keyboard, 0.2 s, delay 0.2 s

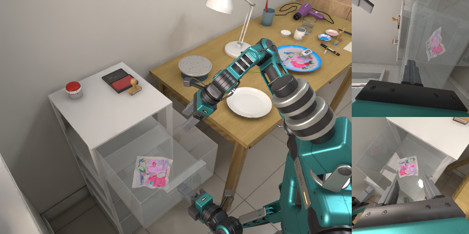R 39 726 690, -53 85 3, 6 0 100, 62. L 21 853 487, -64 18 75, 11 98 -14, 0. Camera 1702, 0 72 69, 100 0 0

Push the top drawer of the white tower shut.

L> a6 f1 w6
